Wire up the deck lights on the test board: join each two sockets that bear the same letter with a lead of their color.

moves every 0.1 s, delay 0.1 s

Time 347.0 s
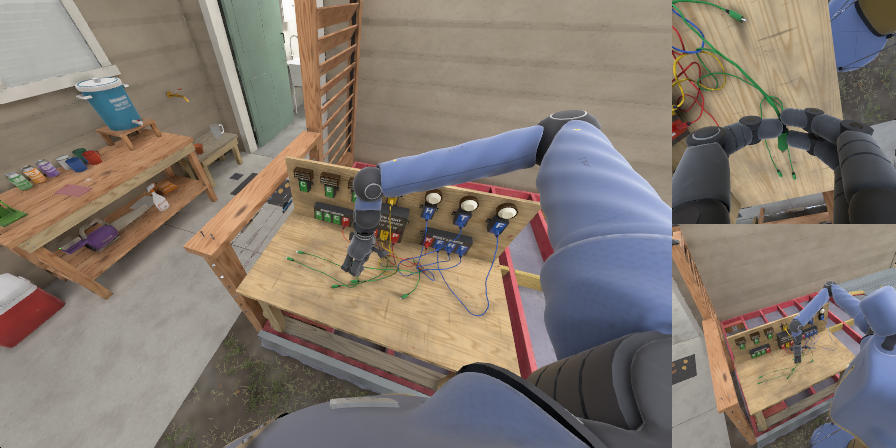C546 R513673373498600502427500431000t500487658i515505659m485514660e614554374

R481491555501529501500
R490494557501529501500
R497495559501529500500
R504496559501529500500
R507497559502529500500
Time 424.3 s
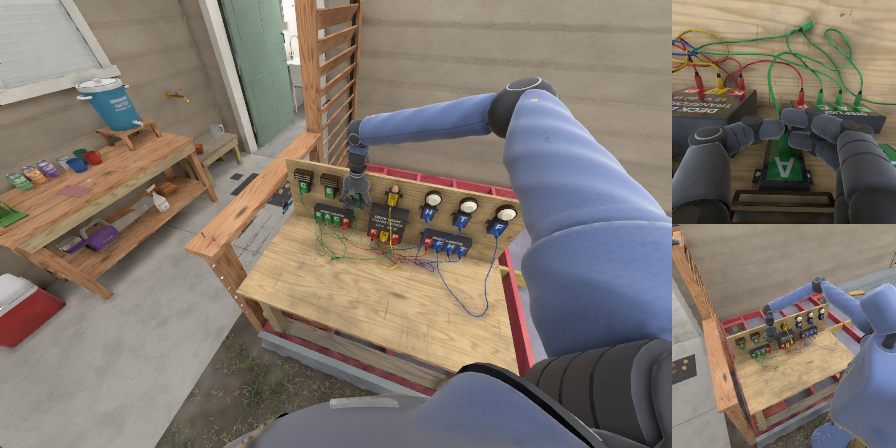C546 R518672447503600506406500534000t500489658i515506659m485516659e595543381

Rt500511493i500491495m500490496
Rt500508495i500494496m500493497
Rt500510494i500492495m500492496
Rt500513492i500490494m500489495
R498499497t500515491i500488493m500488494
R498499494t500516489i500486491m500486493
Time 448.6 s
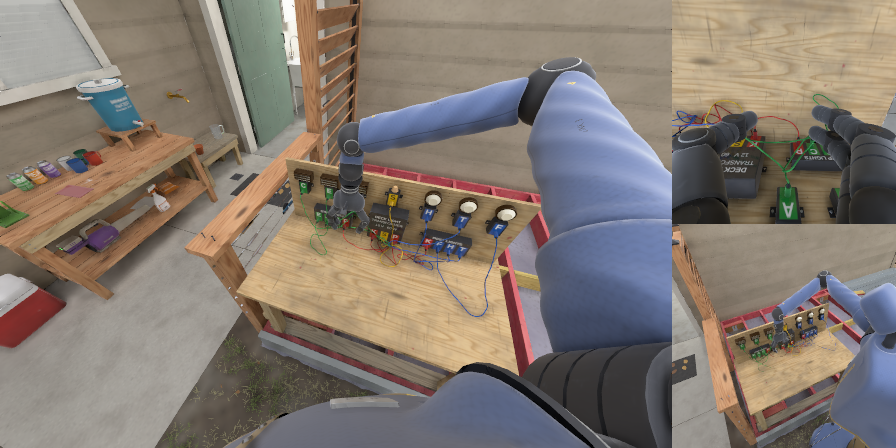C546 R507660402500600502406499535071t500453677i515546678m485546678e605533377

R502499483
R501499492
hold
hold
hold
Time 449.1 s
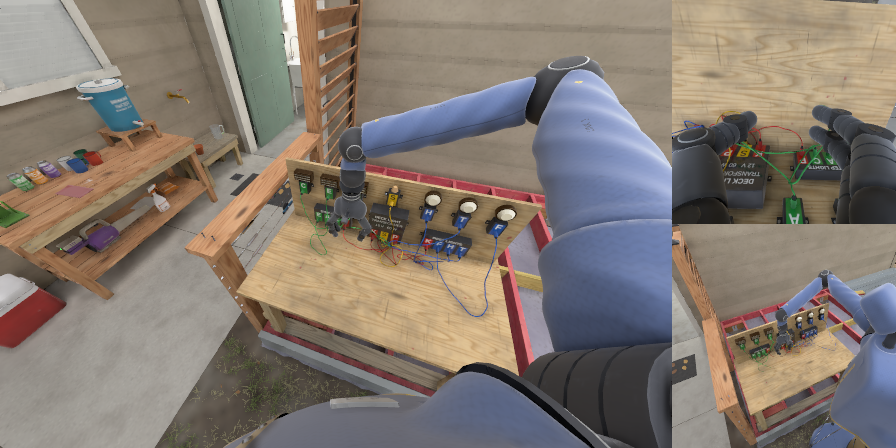C546 R508660396500600500406500535071t500452677i515546678m485546678e606533377

hold
hold
hold
hold
hold
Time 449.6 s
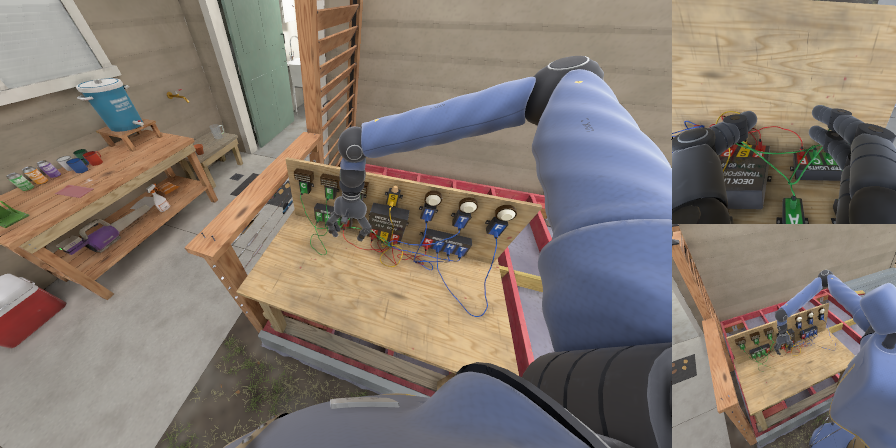C546 R508660396500600500406500535071t500452677i515546678m485546678e606533377

hold
hold
hold
hold
hold
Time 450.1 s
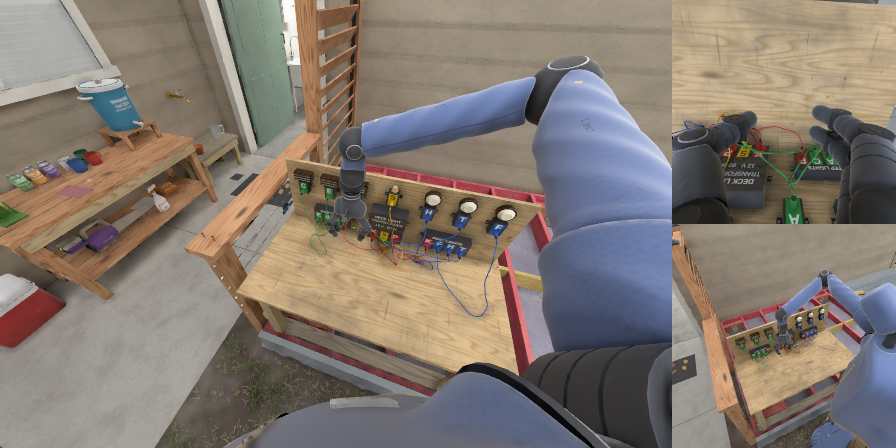C546 R508660396500600500406500535071t500452677i515546678m485546678e606533377

done
